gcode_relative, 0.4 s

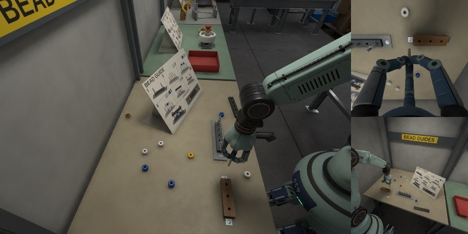R 383 -28 168, 1 1 -100, 55 84 1, 3, tips 0 -10 146, 9 5 146, -8 4 146. Base. Camera 568 314 703, 3 -70 -71, -100 -4 -1

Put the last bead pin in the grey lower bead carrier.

G91 G1 X-2.9 Y-91.4 Z23.9 A0.0 B0.0 C0.0 S0.0
